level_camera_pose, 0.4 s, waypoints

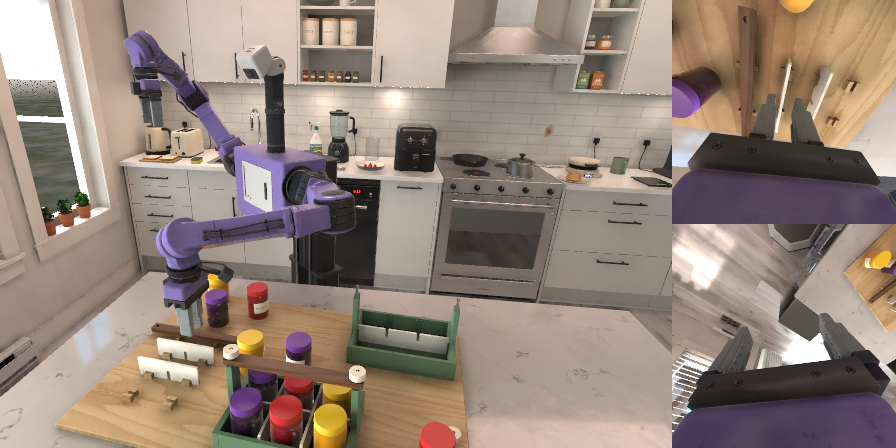R -567 162 1274, 0 100 0, 64 0 -77, 94. L -307 535 740, 0 100 0, -22 0 -98, 24. Base. Camera 1564, 1 36 93, 100 -2 0
R358540568500600500564500423094 L423634435500600500478500402024 B500500500

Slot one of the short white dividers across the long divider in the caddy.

L423649435
